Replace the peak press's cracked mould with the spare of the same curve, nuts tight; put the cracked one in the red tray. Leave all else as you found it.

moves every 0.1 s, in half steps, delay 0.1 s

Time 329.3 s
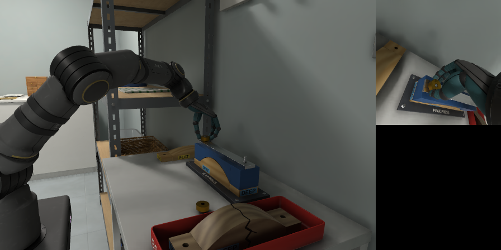C512 R512549437500600501600500501025t508519605i519555606m503559606e447502365

R500486496t502493499i499509499m500507499
R499478494t503488500i499516499m500511500
R497466479500496500500t503491500i499514499m500508500
R496460456500494500500t503495500i500506500
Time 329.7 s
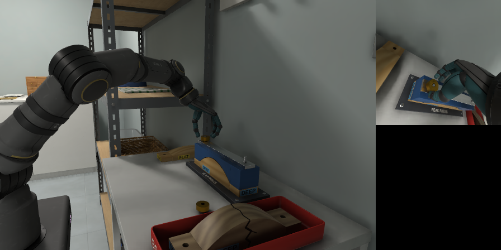C512 R512547436500600501600500501039t510513604i518564605m503566605e447502365

R494470425500488500500t502499500
R491486399500484500500
R488504381500480500500e448480396
R485514373498478501500e446490388
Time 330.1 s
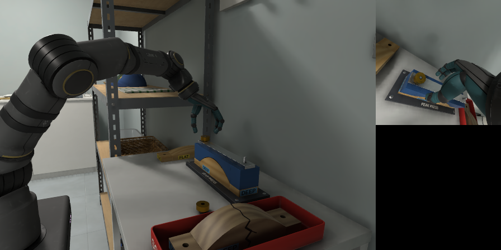C512 R511542426500600501600500506049t512509604i518570605m503570605e442498355

R486522370498478501500e448504387
R487526367498478501500e450518388
R488534369500478500500e451532390
R488540369500480500500e451544392
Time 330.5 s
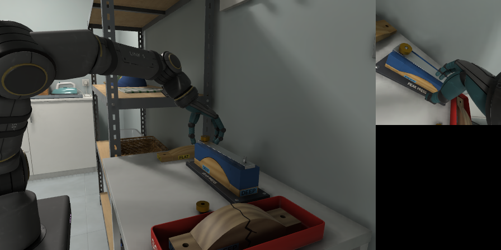C512 R508546402500600500598500521049t512509604i518570605m503570605e431499332

R489548371500480500500
R489552375501480502500
R489552391501482502500
R490548414498486501500
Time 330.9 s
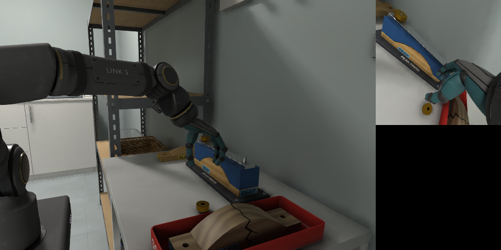C512 R507553383501600501595499531049t512509604i518570605m503570605e424505319

R494542446498490501500e479536463
R498536471e493524479
R500528488
R501520497
